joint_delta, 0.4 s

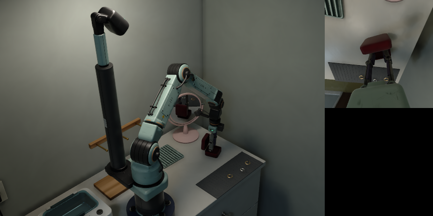R joints -20 51 -20 95 -24 34 -91, 409 73 53, -2 6 -100, 93 36 0, 21. Camera -626 -826 1098, 55 64 -53, 73 -68 -6

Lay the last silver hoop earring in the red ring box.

R578482430524470503387500
